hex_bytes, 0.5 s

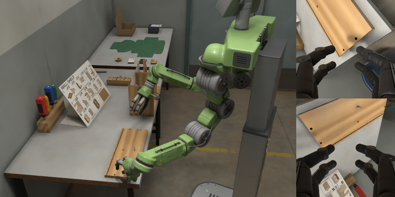R -88 921 1461, -49 78 -39, -28 -56 -77, 40, tips 18 -28 146, 18 28 147, -18 28 147, -18 -28 147. L -138 1017 1072, -42 72 55, 40 69 -60, 40, tips 18 28 147, 18 -28 147, -18 -28 146, -18 28 147. Base. Camera 1087, -1 50 87, 100 2 0

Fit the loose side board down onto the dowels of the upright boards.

8885B19547557AFAC3AE180080080080080080080080080080080080085086981D84D8127AFAE9800800800800800800800800800800800800800800800
